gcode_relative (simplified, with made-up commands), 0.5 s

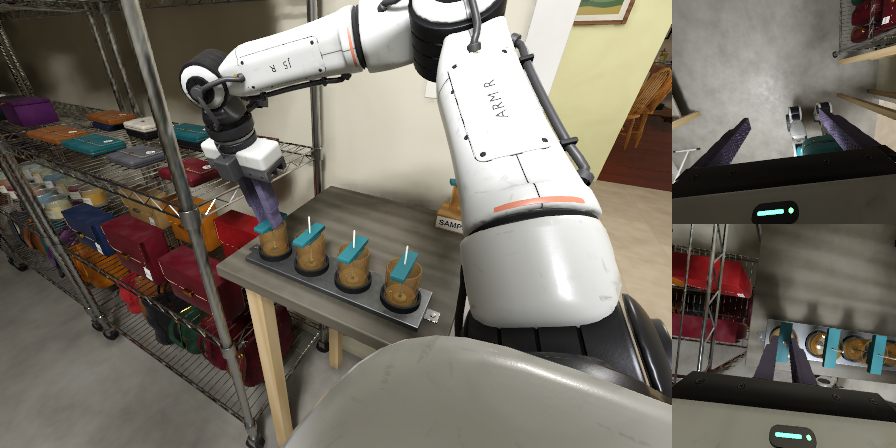R 470 -455 96, -1 -28 -96, -100 2 0, 21. L 396 193 329, 0 0 -100, 0 -100 0, 128. Base. Head -61 31. Camera 113 -78 387, 42 -75 -52, -87 -49 0

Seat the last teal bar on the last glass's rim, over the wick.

T1 G91 G1 X-0.1 Y0.2 Z4.8 A0.0 B0.0 C0.0 S34.2
